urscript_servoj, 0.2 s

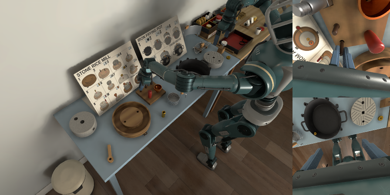R joints 113 17 -83 102 -65 98 -91, 353 -7 319, 0 0 -100, 0 -100 0, 110. L joints 96 50 -119 68 -93 66 -99, 565 458 61, 13 24 -96, -87 49 1, 11. Torso joints 429. Base. Camera -40 1002 1032, 43 -42 -80, -69 -72 1
servoj([1.9760, 0.3019, -1.4428, 1.7879, -1.1347, 1.7175, -1.5968]) # right
rq_move(0) # right
servoj([1.6756, 0.8804, -2.0825, 1.1826, -1.6241, 1.1499, -1.7272]) # left
rq_move(230) # left
set_torso([0.429])
set_base([0.000, 0.000, 0.0000])

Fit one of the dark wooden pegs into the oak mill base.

servoj([1.9764, 0.3002, -1.4429, 1.7864, -1.1347, 1.7178, -1.5970]) # right
servoj([1.7498, 0.9283, -2.0896, 1.2164, -1.6117, 1.2040, -1.7630]) # left
rq_move(255) # left
set_base([0.000, 0.000, 0.0001])
